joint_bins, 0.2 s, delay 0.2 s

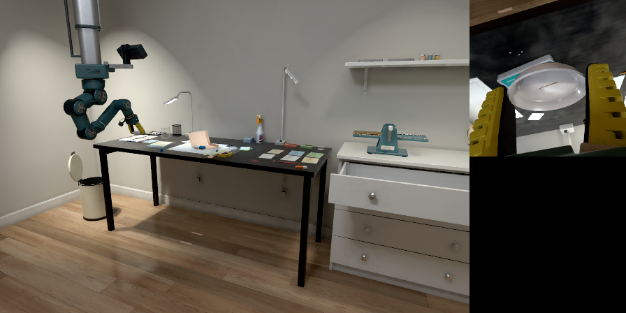R joints -37 -68 76 119 0 -99 0, 254 119 872, 37 29 -88, -61 79 0, 76. Torso joints 261. Base. Camera -89 -2027 1219, 45 86 -24, 89 -46 0

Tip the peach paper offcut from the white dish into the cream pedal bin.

128 128 128 128 128 128 128 184 128 125 131 128
